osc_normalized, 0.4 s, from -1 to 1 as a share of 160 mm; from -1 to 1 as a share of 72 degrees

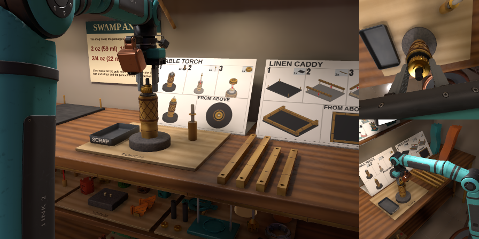R 736 -17 201, 0 0 -100, -26 -97 0, 41. Camera -226 -294 364, 95 17 -26, 18 -98 -2

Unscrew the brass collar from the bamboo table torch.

[-0.001, 0.003, 0.000, -0.006, 0.002, -0.003, -0.02]
